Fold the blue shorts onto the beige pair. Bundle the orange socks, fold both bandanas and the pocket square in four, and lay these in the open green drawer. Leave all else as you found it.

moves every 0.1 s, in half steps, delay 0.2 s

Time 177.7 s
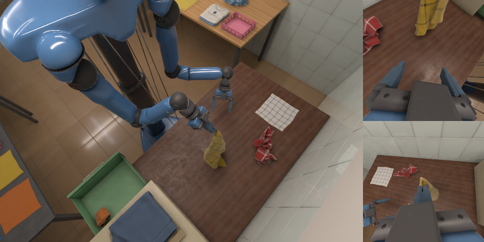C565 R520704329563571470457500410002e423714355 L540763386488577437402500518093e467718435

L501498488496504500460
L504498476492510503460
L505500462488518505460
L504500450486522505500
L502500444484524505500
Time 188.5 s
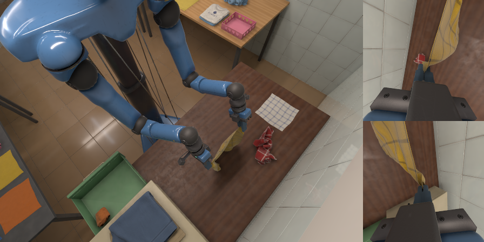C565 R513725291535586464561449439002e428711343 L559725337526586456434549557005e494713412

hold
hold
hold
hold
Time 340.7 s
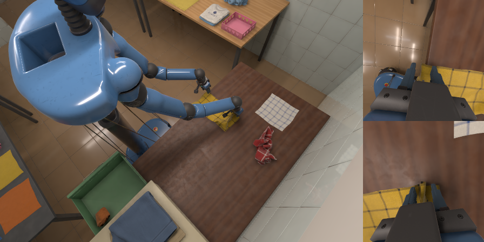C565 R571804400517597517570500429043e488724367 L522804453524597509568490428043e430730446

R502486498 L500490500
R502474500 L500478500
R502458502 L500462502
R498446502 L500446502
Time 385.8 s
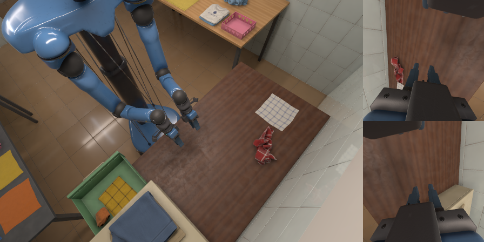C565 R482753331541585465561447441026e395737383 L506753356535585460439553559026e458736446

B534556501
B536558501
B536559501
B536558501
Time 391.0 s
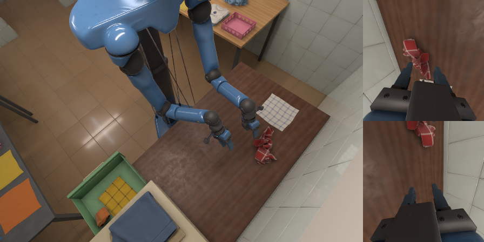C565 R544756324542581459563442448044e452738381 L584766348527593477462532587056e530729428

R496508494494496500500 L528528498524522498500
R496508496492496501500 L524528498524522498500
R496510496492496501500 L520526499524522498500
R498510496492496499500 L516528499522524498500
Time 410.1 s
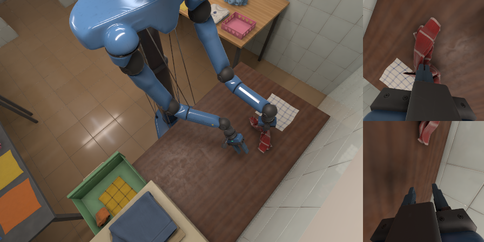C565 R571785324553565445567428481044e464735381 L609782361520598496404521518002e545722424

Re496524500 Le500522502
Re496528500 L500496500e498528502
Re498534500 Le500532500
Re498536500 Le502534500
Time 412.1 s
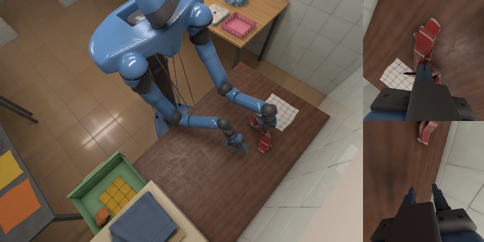C565 R571785324553565445567428481044e467770380 L609782361521598496404521518002e548754420

hold
hold
hold
R510506503502494498486
R521512509506486496500
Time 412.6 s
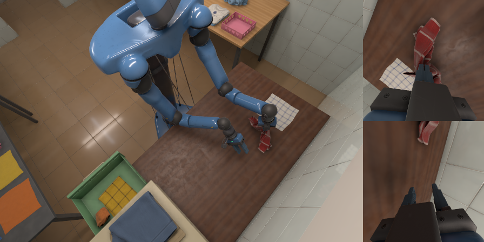C565 R571785324553565445567428481044e467770380 L609782361521598496404521518002e548754420

R531518512509478491500
R539522515509472489500
R541520517511470489500
R539520515511470489500
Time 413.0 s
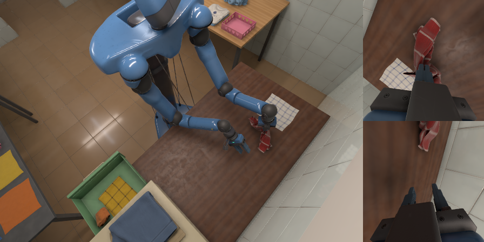C565 R576788326562564456566426485032e467770378 L609782361521598496404521518002e548754420

R537518515511468489500
R533518516511468489500
R531516514511470489500
R529514514511470489500
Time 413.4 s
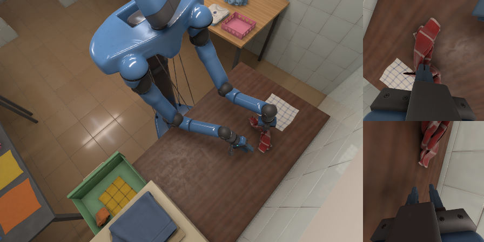C565 R585792330575562477562422494030e469768374 L609782361521598496404521518002e548754420

R527514512509470489500
R525516512507472491500
R531520510505478492500
R535522510503480490500
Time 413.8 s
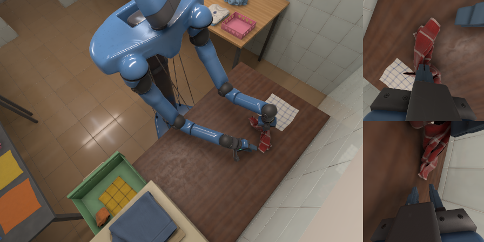C565 R591796332583556499556418501030e473765369 L609782361521598496404521518002e548754420

R529522508501482492500
R516514503500486494500
R506506502500492496500
R502502502500498498500
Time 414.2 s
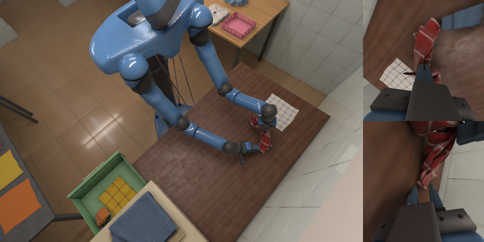C565 R598801334585551513551414507030e479760365 L609782361521598496404521518002e548754420

hold
hold
R502498502
R506498502
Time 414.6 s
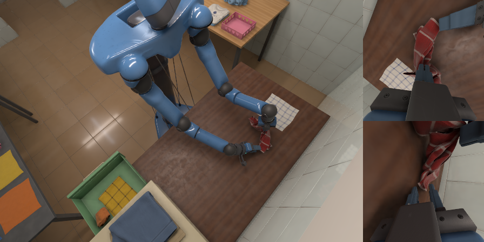C565 R598801334586550514549413508030e479760364 L609782361521598496404521518002e548754420

R512498501
R516498503
R518500505
R518500503
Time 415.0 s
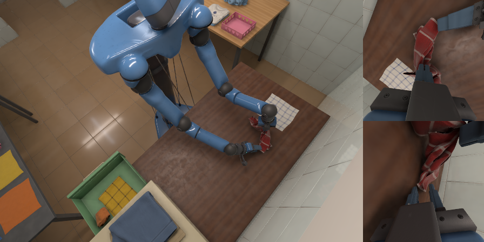C565 R600801334585550514549413508030e481758364 L609782361521598496404521518002e548754420

R518498503
R516498503
R514498503
R510500503
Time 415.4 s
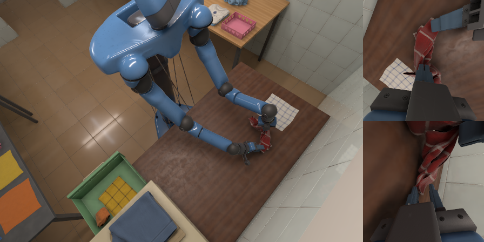C565 R604801335585550514549413508030e485755363 L609782361521598496404521518002e548754420

hold
hold
hold
hold
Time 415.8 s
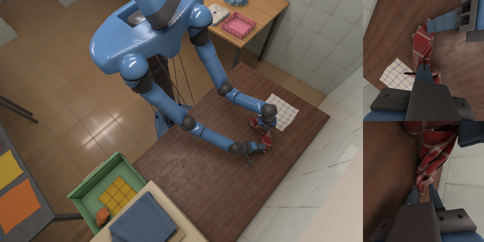C565 R606801335585550514549413508030e487753363 L609782361521598496404521518002e548754420

R498500500502500500490
R498502498502500500480
R498504498
R496504500500500500470
R496504500
R496502500
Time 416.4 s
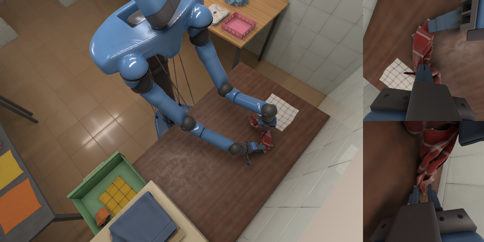C565 R606802335585550515549413508009e487753363 L609782361521598496404521518002e548754420

R498500500
R498500500
hold
R500498500
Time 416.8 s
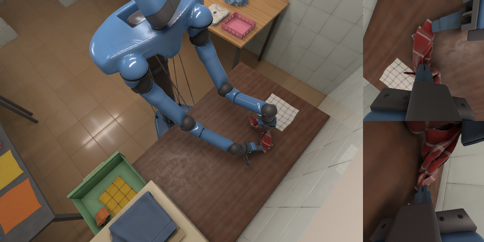C565 R605802335585550515549413508002e486754363 L609782361521598496404521518002e548754420

hold
hold
R498498500
hold
R500498500
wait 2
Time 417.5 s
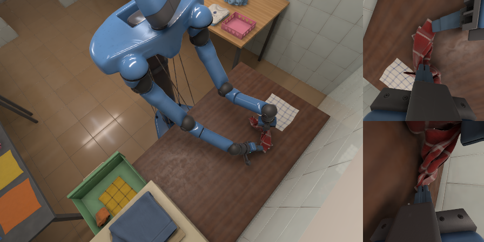C565 R605802335585550515549413508002e486754363 L609782361521598496404521518002e548754420

hold
R498490500498502502500 L500496502498494500500
R494480500498506506500 L502490504494486500500
R488466499499512510500 L502484506492478503500
R484456497499514510500 L502478506492474503500
R479450493499514510500 L500474504490472503500
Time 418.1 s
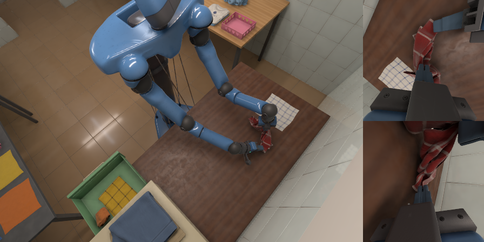C565 R604799335584553512552415507002e484756365 L609781361521598495403521510002e549754420

R475452494499514510500 L498472502490474503500
R474454494501514510500 L498474502492474503500
R475454494503514510500 L496474502490474501500
R475458494505514508500 L496476500486474501500
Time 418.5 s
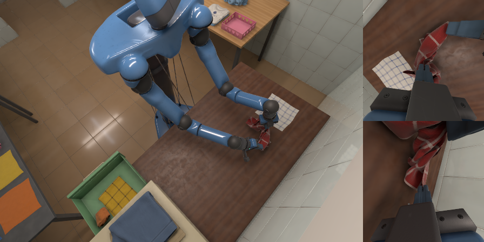C565 R599788334581559502559419501002e480760368 L609776362520598492402519489002e550753420

R473462492506514504500 L496478500484474503500
R469464490508514501500 L494476500484474503500
R467462490508514503500 L494474498484472501500
R463460491508514503500 L492474497484472501500
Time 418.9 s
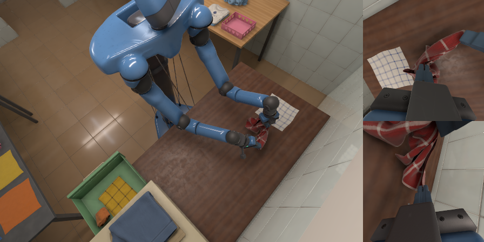C565 R594779332578563496562422492002e478762369 L609771362520597486407515468002e550754421

R461460487508514503500 L492474499484474501500
R461462487508512503500 L492474499484476501500
R461462487508512503500 L492474497486476501500
R461462487508514503500 L490474497486476501500
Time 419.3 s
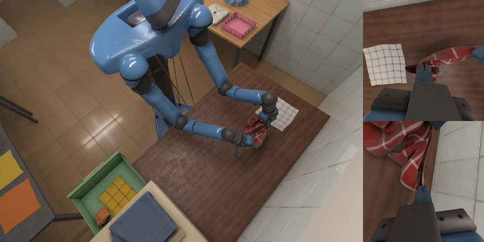C565 R585771329576565492562424480002e475763368 L607765361523595479415509448002e549755422

R461464485508514503500 L490474497484474501500
R461464485508514501500 L490472497484474501500
R463462485508514501500 L490472497484474501500
R463462485508510499500 L488472497480474501500
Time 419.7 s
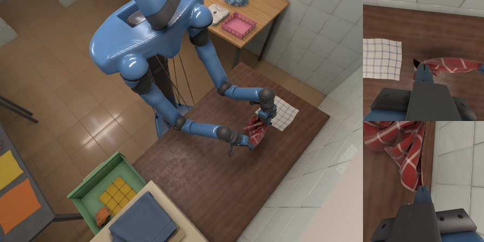C565 R577763326573567488561427469002e473764367 L605759361527592473427501432002e548756423

R465460484508504497500 L488470495478476502500
R463462485508502495500 L488468495478478500500
R463460483510502493500 L485468493478478500500
R463462485510502493500 L483468493478478500500
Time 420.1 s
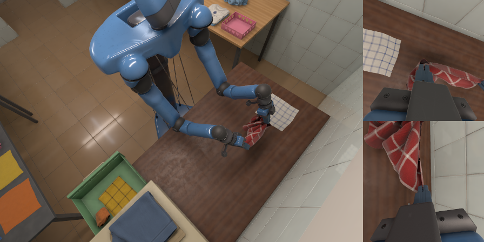C565 R569754323573567488558429461002e472764364 L602753360532588465441489420002e546758424

R465462482508502493500 L483468493478476500500
R465466482508500495500 L483468493476476500500
R465466482508500495500 L483468493476478502500
R467466482508502493500 L483468493478478502500
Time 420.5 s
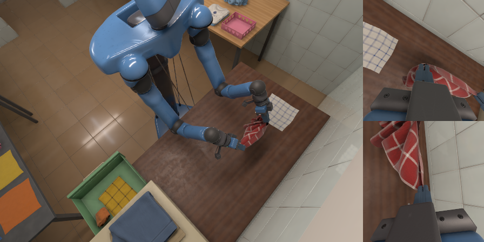C565 R560746319576564491554429456002e470763360 L599746358540581456456475414002e543760424

R467468482508502493500 L481468493478478500500
R471474484508502495500 L483474493482482499500
R479480487506502496500 L490482495488486499500
L494490498
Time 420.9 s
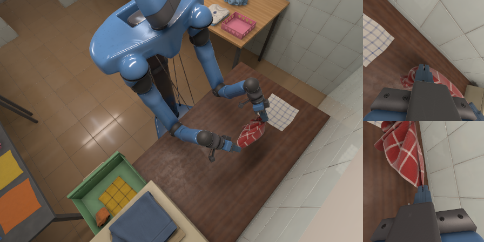C565 R553739315579561494551429451002e468762356 L595739357547573450470460413002e539761424

R498496498 L498498502498498500500
L502500502
hold
hold
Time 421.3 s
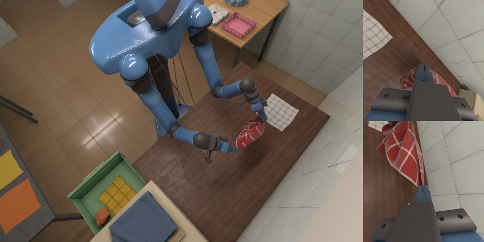C565 R551737314580560494549429450002e467762355 L594737356549571449474456414002e539761424

hold
hold
R498500500
hold
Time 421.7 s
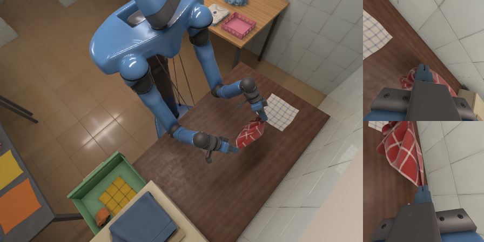C565 R551737314580560494549429450002e467762355 L594737356549571449474456414002e539761424

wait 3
R500498500 L500498500
R500490500 L500490500
R498478500e504480496 L500478500e500482498
R498464500e500464498 L500464502e498466502
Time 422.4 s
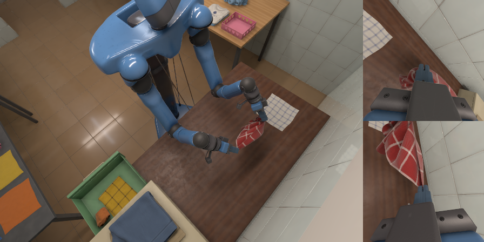C565 R551737314580560494549429450002e468762355 L594737356549571449474456414002e539761423

R498454500e500454498 L498454502e500456500
R498448500e506452496 L498448502e504454496
R500450500e504456496 L500450500e502456496
R500456500e502456498 L502454500e502458498
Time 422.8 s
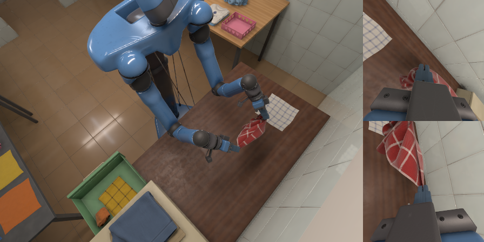C565 R551729314580560494550429450002e468753354 L594729356549571449474456414002e539752422

R500458500e500458500 L500458500e500460500
R498458500e500458500 L500458500e498460502
R498458500e500458500 L500460502e498460502
R498460500e500458500 L500460502e498460502
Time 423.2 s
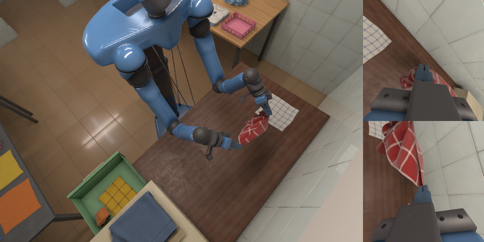C565 R551719314580560494550429450002e468744354 L594719356549571449474456414002e540742422

R500458500e500458500 L500458502e498460502
R500458500e500458500 L500458500e498458500
R500458500e500458500 L500458500e498460500
R498458500e500458500 L500458500e498460502
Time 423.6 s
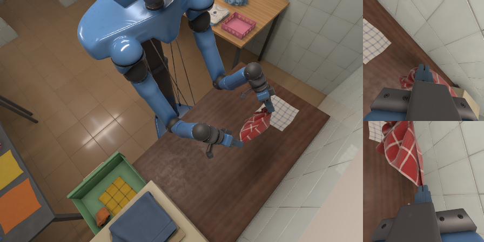C565 R551709314580560494549429450002e468734354 L594709356549571449474456414002e540733422

R498462500e498460502 L500462502e496462504
R498472500e494466506 L500472502e495468508
R498484500e496480504 L500484500e494482506
R500494500 L500494500
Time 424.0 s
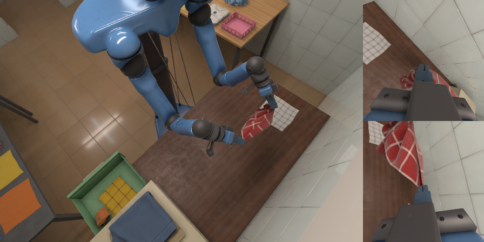C565 R551701314580560494550429450002e468726354 L594701356549571449474456414002e539725423

hold
hold
hold
hold
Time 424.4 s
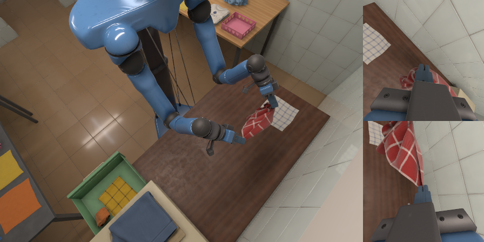C565 R551700314580560494549429450002e467725355 L594700356549571449474456414002e539724423

hold
hold
hold
hold
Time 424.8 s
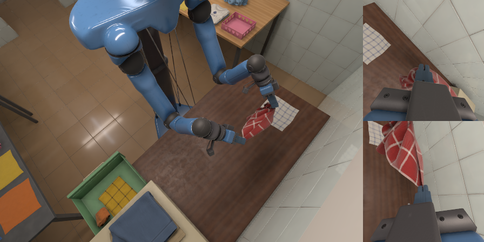C565 R551700314580560494549429450002e468725355 L594700356549571449474456414002e539724423

hold
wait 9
R502500506498502502500 L498512502502502498500
R509500509496504502500 L498526500504504496500
R515498515494506502500 L496542500504506496500
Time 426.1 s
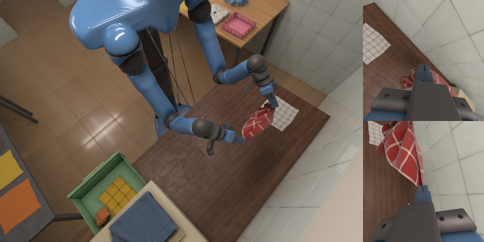C565 R551700314580560494549429450002e468725355 L594700356549571449474456414002e538724424

R520498523494506502500 L494552498506508494500
R524498524494506502500 L492556499506508494500
R524498524494506500500 L490556497506508494500
R524498524494506500500 L490556497506508494500
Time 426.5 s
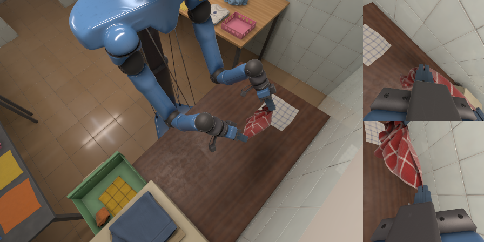C565 R555700318578561488549428451002e471725358 L593710356550571450468461414002e533729430

R524500524494508502500 L490556497507510491500
R524498524492510505500 L490556495507512491500
R524496524490510505500 L487556493509514491500
R524496524490510505500 L485556493509514489500
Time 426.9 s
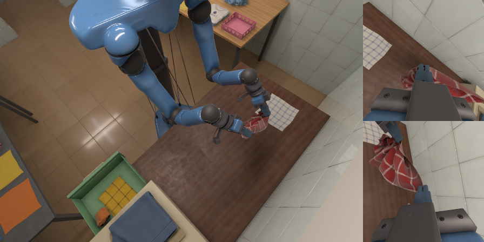C565 R560700323576562481548427452002e474725363 L591723355550570450460467414002e528734436

R524498524492510505500 L483554493509514489500
R524498524492510503500 L483552493509514491500
R524496524492510503500 L483554491509512491500
R524496526492510505500 L483554491507512491500
